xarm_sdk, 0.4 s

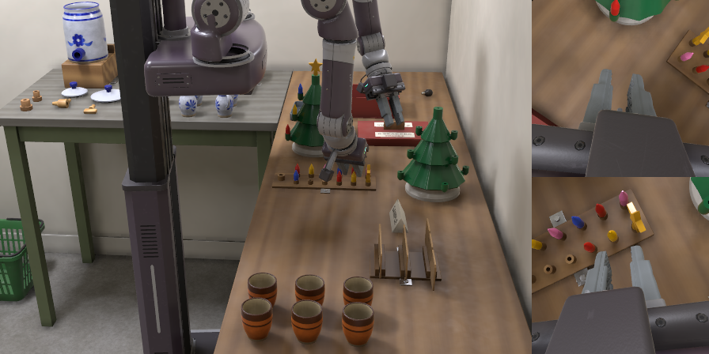R 354 -96 72, 26 58 -77, 92 -40 0, 24. L 486 105 117, 22 -60 -77, -94 -35 0, 20. Base. Camera 152 -1692 805, 0 91 -42, 100 -1 -3
right.set_servo_cartesian([354.2, -96.1, 71.8, 179.8, -39.5, 66.5])
right.set_gripper_position(221)
left.set_servo_cartesian([486.1, 105.0, 116.8, 179.8, -39.7, -69.2])
left.set_gripper_position(184)
base.move(0.0, 0.0, 0.0)

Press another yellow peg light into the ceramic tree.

right.set_servo_cartesian([354.8, -86.9, 64.9, 180.0, -39.4, 67.2])
left.set_servo_cartesian([485.9, 104.7, 116.9, 179.8, -39.6, -69.2])
base.move(-0.2, 0.0, 0.0)
